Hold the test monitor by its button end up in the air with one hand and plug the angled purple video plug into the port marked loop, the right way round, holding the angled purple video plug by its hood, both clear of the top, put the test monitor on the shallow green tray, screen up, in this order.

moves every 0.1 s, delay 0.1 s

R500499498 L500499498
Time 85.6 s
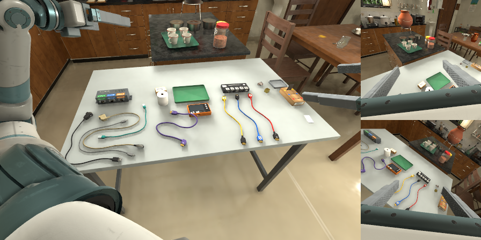C547 R599565349468550581580469551128e645590238 L444544400542536583591480463128e375592328

L503501499499499499500
L508505500497497498500
R495503499499502501500 L519514502492493495500
R487509499498504501460 L531524504487489492468
R481513500497505502460 L535527504486488491500
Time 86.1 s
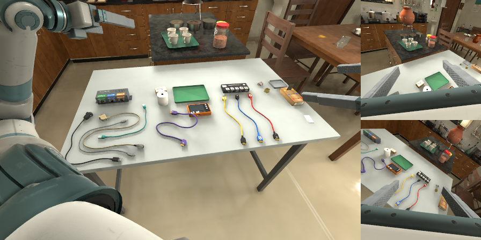C547 R597567349470551581582470549098e645590239 L449549401538541583592473471098e374588329

R480513500498505502460 L530524503488489492500
R481512499498505502460 L523518501491491494500
R481512498498505502477 L519516501492492495500
R482512499497505502500 L519514500492493495500e494461506
R482512499497504501500 L520514501492493495500e493452505
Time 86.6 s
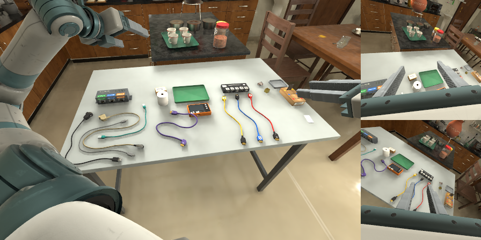C547 R588573349475553581586474544036e641594243 L460558403530550581591461490096e371572333

R484511499497504501500 L517514501493493495500e496457505
R486509499498504501500 L513512501494494496500e503473508
R488508499499504501500 L511510500495495497500e512495514
R488508499499503501500 L511508500496496497500
R488507499499503501500 L511508500496496498500
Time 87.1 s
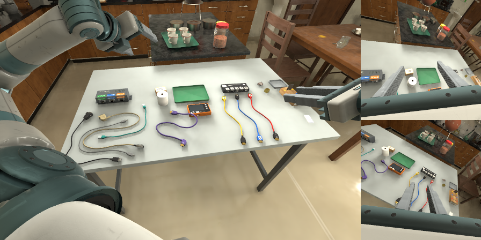C547 R583577349478555581589477540036e639596246 L466563404526556579589455502096e372561335

R489507499498503501500 L511508499496496498500
R489507499498503501500 L511507499496495498500
R488507499498503501500 L511508499496495498500
R489507499499503501500 L511508500496495498500
R489507499499503501500 L511507500496495498500
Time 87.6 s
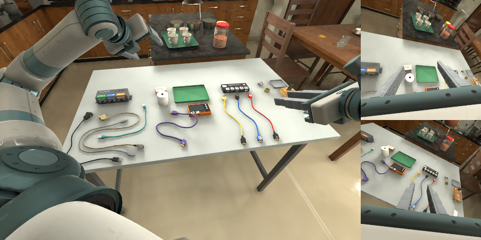C547 R577581349482557580591479536036e635598250 L471568404522560577587453512096e384571345

R489507499499503501500 L511507500496496497500
R479514499498506502500 L518515500493492496500
R464525500496511503500 L532528502487484494500e554514532
R447536500494515505500 L546541502482477493500e571507540
R440542501493517506500e452516542 L554547503479472493500e574494540
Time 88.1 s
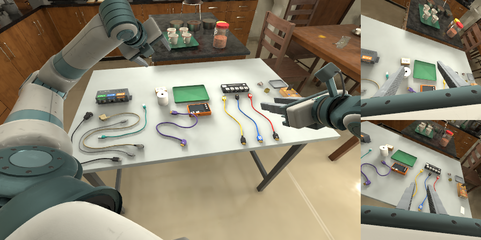C547 R565589350489560579595484526036e625604259 L481577405514570570580450534096e401577356

R437543501494518506500e461499542 L555549501479469495500e573487535
R436542500495519505500e467481544 L554548499479468497500e572479530
R436543499495519505500e466472547 L553548498479467499500e572475525
R436543499495519505500e459469550 L552549497480466502500e574475520
R438543499496519505500e452468549 L550549496481466504500e579479515
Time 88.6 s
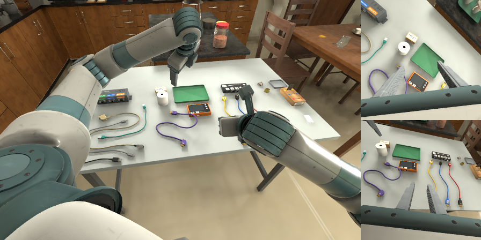C547 R537609350506566575600493499036e607598279 L505599406488589545549466580096e433568369

R440541500497518504500e445469547 L549547495482467507500e583484508
R443539499497517504500e442471541 L546543495484468508500e584489502
R449534499497515504500e444473534 L541539494487471509500e581493497
R456529498498514504500e448475528 L537534495489474510500e580496490
R462525498499512503500e453478522 L533531494491478510500e577499485
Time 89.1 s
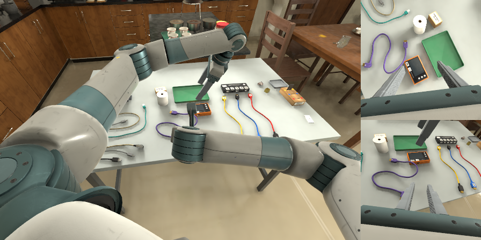C547 R515624351520569569597497475036e587588294 L522617405464592514511490599096e462563371

R468521498499510503500e459483516 L529527495492481509500e574502481
R473517499499508502500e466488511 L525523495494484508500e569504477
R483510499e478490507 L517516496496489506500e553503480
R490506499e489490505 L510510496499494503500e534501487
R497501499500501501500e498493502 L504504498500498501500
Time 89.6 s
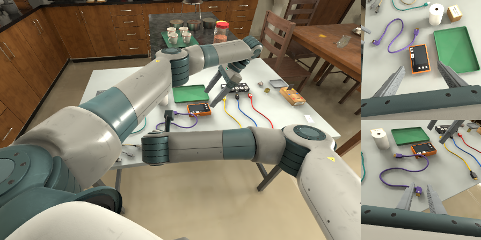C547 R503633351527570566593499463036e569580301 L533626404451587493486500599096e493562363

L501501498
hold
hold
hold
hold
hold
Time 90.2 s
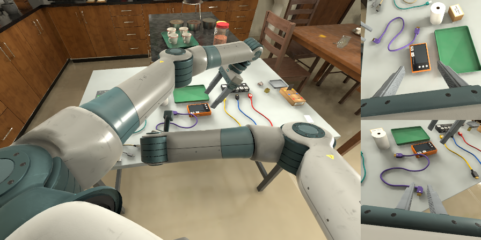C547 R502633351527571565592500462036e568579302 L534628403451587493485500599096e495563362

R500498498 L500498497
R500498497
L500498497
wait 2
R501502500e501497501 L499502498
R502506502500502500500e499494502 L498506498e504502498
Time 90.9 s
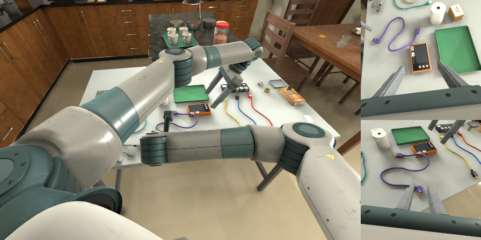C547 R502633350527571565593500462036e568578302 L534628403451587493485500599096e495563362

R504513505500504500500e495493503 L497514497e503503498
R504519507500506500500e493499501 L496521497500499500500e502506498
R504519507500505500500 L495526496
R503514505500504500500 L494528497
R502507502 L495524497
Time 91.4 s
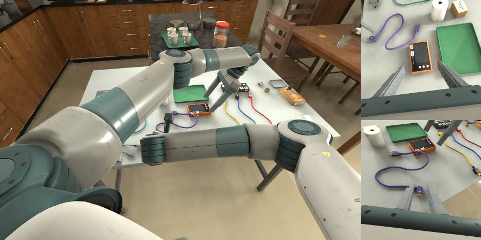C547 R504639353531571564590500456036e565578302 L532635403451587492484500599096e494566362

L496518497
L498509497
hold
L500500498
hold
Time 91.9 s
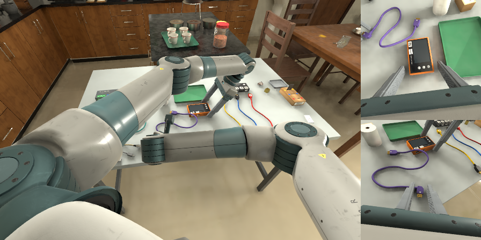C547 R504641354532571563589500455036e565579302 L531642402451587492484500599096e493569362

R501499499500500500464 L500499498500500500460
L500498498500500500460
L500498498500500500460
L500498499500500500490
L500498499500500500490
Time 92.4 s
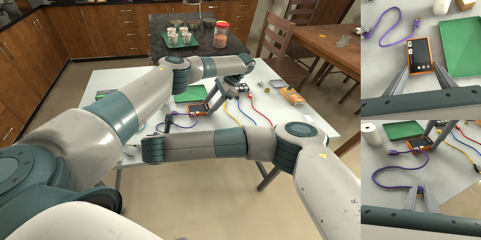C547 R504641354532571563589500455019e565579302 L531642402451587492484500599070e493569362

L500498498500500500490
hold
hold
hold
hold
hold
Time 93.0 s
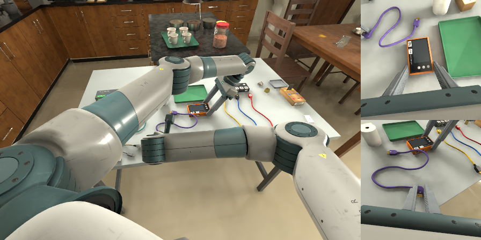C547 R504641354532571563589500455019e565578302 L531642402451587492484500599070e493569362

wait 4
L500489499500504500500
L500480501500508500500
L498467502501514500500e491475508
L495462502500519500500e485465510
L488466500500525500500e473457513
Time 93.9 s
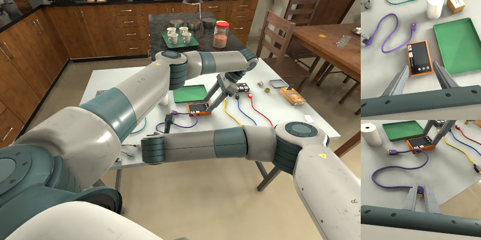C547 R504641354532571563589500455019e565578302 L531633403450587500499499600071e489561365

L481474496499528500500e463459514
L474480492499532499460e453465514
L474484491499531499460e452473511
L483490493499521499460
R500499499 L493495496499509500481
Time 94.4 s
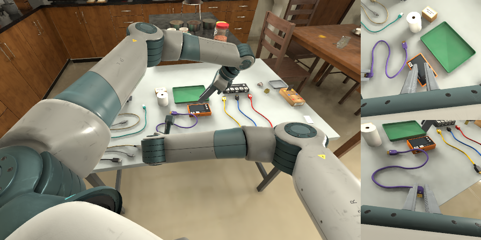C547 R504641354532571563589500455019e566579302 L522625402456587521541499591000e471547370

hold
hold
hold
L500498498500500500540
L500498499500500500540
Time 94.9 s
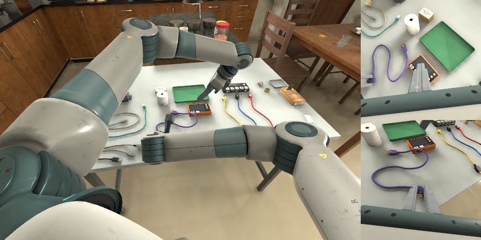C547 R504641354532571563589500455019e565578302 L521624401456587520542500591000e470546370

L500499499500500500540
L500499499500500500540
L500499498500500500540
L500499498501500500540
L500498499501500500540
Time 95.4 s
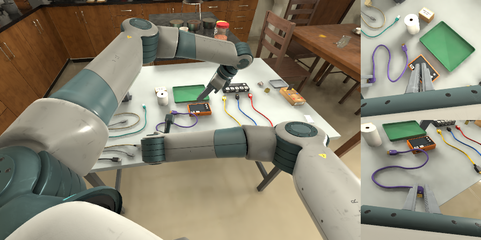C547 R504641354532571563589500455019e565578302 L521624401456587520542500591021e470546370

L500499499500500500540
L500498499500500500540
L500499498500500500521
hold
hold
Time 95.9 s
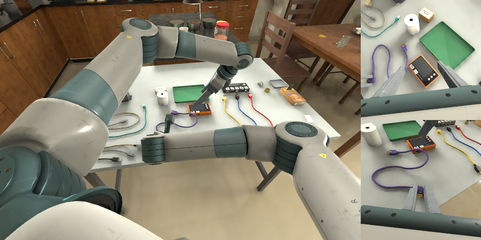C547 R504641354532571563589500455019e565578302 L521624401456587521542500591096e470546370

hold
L502500499500498500500
L505501499500494500500
L510505500500487500500
L516509501500479501500
L521513501500473501500
L524513502501469501500
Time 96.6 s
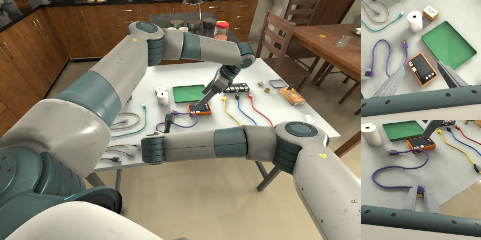C547 R504641354532571563589500455019e566578302 L524626402453587514530500595096e476549369

L522513501501471500500
L518512501501476500500
L511513499501484500500
L505515499
L499518498501497500500
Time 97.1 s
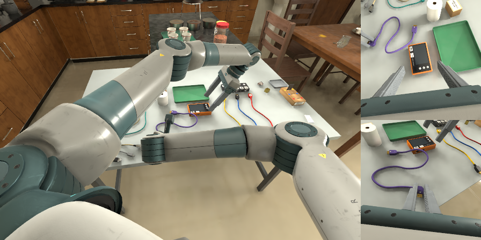C547 R504641354532571563589500455019e565578302 L533633403451587494489501599096e495559362

L496521498
L495519498
L497515499
L498508499
L499503498500500500460e507501498
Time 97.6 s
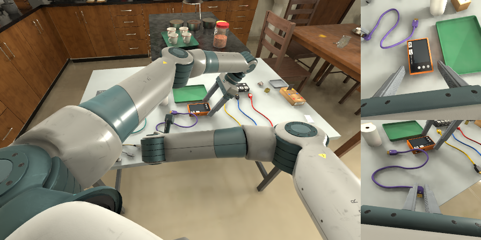C547 R504641354532571563589500455019e565578302 L532641403451587494488500599096e495563362

L500500498500500500460e504499497
L500498498501500500460
L500498498500500500490
L500498498500500500490
L500498498500500500490
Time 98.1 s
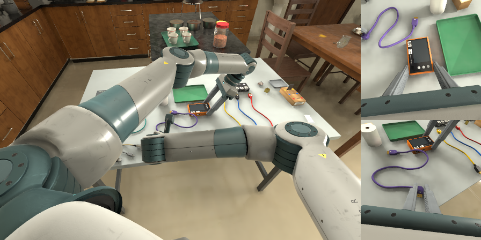C547 R504641354532571563589500455019e565578302 L532642403451587494488500599070e495563362

hold
hold
L499497499
L500490500500503500500
L500480501500507500500
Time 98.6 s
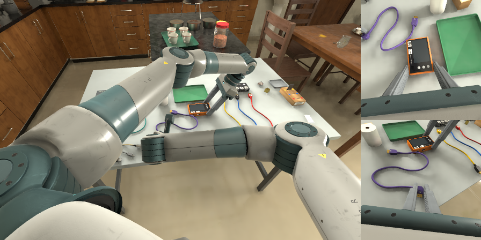C547 R504641354532571563589500455019e565578302 L532641403451587494488500599070e494562362

L498469502500514500500
L495462501500520501500
L487465499500525501500
Re500500500 L479472495500528500500e458473514
L471478492500532500500e446473514
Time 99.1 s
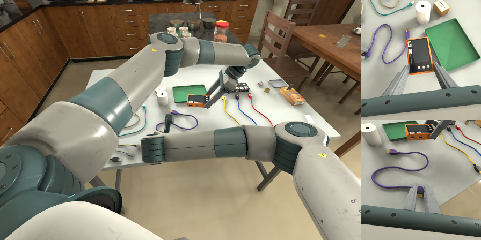C547 R504641354532571563589500455019e565578302 L528628404451587510519499598070e483552367

L467480489499535499500
L467479488499538500500
L468479487499538500500
L471480486499539500500
L473481485499538500500
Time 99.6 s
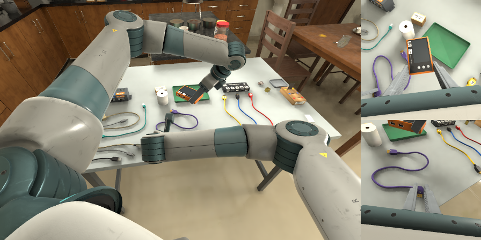C547 R504640354532571563589500455019e566578302 L514619399466587534569499572070e455541371

L476483483499539501500e443487497
L478484481499538501500e443488494
R501498499 L481486479499539501500e443489491
R502496499 L483487477498539500500
R506484501500499500500 L487488476498539500500
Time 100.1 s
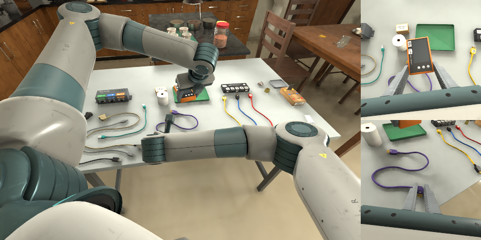C547 R504641354532571563589500455019e566578302 L506615392488588546596499527070e435537369

R513473504500497500500 L490489474499538500500
R530469510501494501500 L493491472499538500500
R547473517501491501500 L495492470500539501500
R564477524501488502500 L498494468499539501500
R570478528501484502500e584471474 L500496467499539501500e459504482
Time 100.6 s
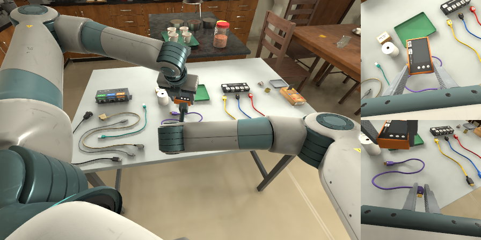C547 R516631358526571566593501462019e578571302 L502611381515589544595500468070e412537362

R565478529501482502500 L502497466499539500500
R554478528501482502500 L503498464499539500500
R536480525500482502500 L504499462499539500500
R521481524500482502500 L505500462500539500500
R505482522501482503500e521483487 L509501462500538500500
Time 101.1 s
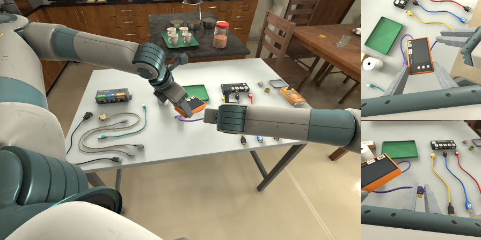C547 R540622372504571570599504490019e612559288 L503611365537590524556500417070e394540354

R493483520501483503500e510485494 L513503464500536501500
R487484516501485503500 L523506471500531501500e516496510
R486488512500488502500 L532510479500524501500e530494518
R489491507500492501500 L540512490500515500500
R493495502500495501500 L542513497
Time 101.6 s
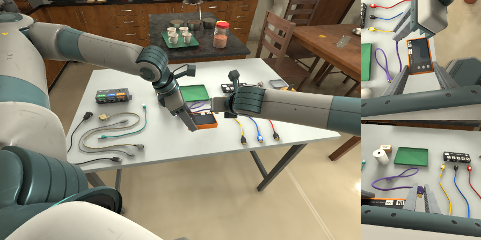C547 R536616379488571570599507510019e615554287 L512614354543590507517500401070e398539356

R494499493 L536510502
R495500487 L527506502
R495501487 L515502501
hold
hold
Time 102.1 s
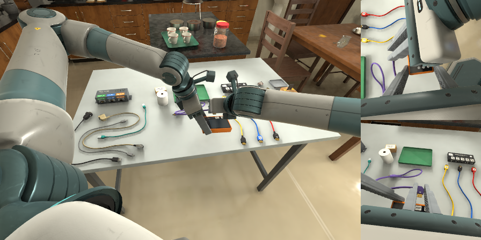C547 R533616376485571569599507513019e615554286 L524618355543590506514500401070e413539364

hold
hold
hold
hold
L501499499
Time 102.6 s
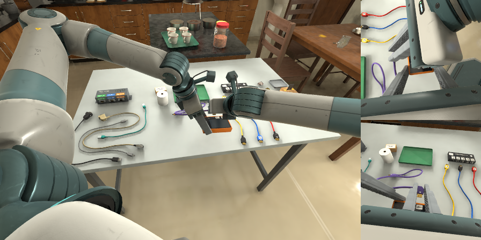C547 R533616376485571569599507513019e615554286 L524618355543590506514500401070e413539364

L501499499500501499500
hold
hold
hold
R500499497
R501499495
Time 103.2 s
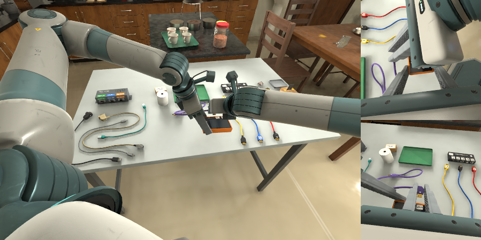C547 R533616376485571569599507513019e615554286 L524618355544590505513500401070e413539364

R501499491
R501499489
R501499489
R501499492
R501498495
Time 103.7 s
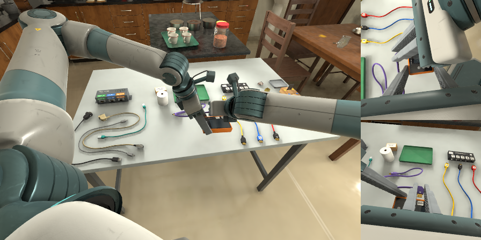C547 R533616373485571569599507513019e616554285 L524618355544590505513499401070e413539364

hold
hold
hold
R501499497
R501499495
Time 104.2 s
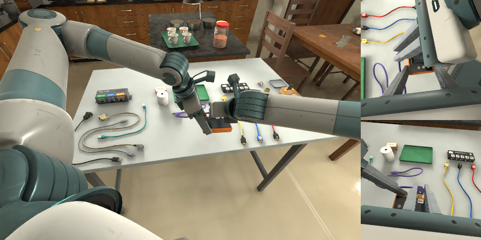C547 R534616372485571569599507513019e617554285 L524618355544590505513500401070e413539364

R501499493500500499500
R501499492
R501499493
R501499493
hold
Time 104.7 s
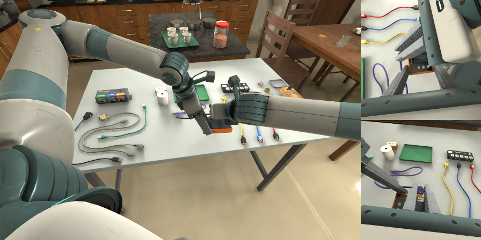C547 R534616371486571570599506513019e617555284 L525618354544590504512499401070e413539364

hold
hold
R500499495499501500500
R501499492498501500500
R501499489497502499500
R501499487496503499500
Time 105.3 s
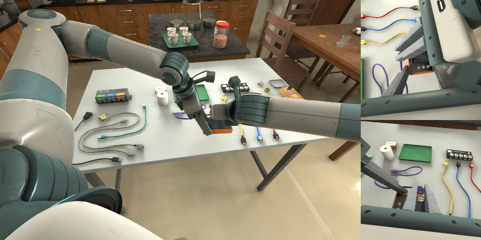C547 R534616370487571569599506512019e618555284 L525618353544590503511498401070e413539364

R501500487
R501500488496502500500
hold
hold
R500500491
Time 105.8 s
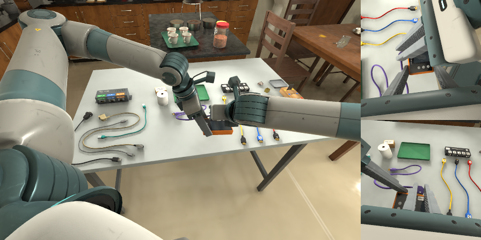C547 R535616368490572568599506509019e617554285 L525618352544590502509497400070e413539364

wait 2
R500500491e500494500
R500500490497501500500
hold
R500500490
hold
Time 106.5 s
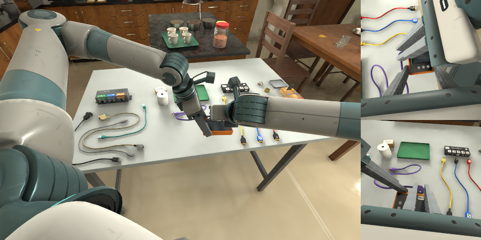C547 R535616367490573568600506508019e617553285 L525618352544590501509497400070e413540364

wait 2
R499500494497499500500
R499501496496498500500
R499501497496497500500
R499501498
R500501495497499500500
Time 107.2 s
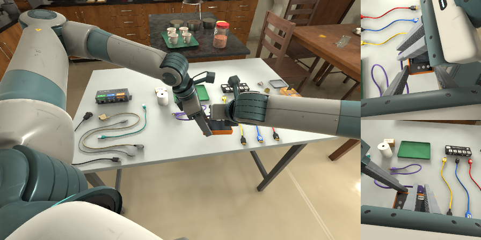C547 R535617368489574567599506509019e617553285 L525618353544590502510498400070e413540364

R501501492497500499500
R501501490496501499500
R501501489
R501501490497501500500
hold
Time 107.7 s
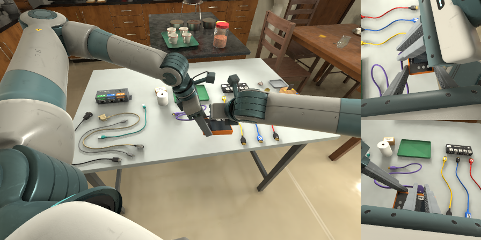C547 R535617368490575565599506509019e616552285 L525618353544590502509497400070e413540364

hold
hold
R500501492497500500500
R500501491496500500500
hold
hold
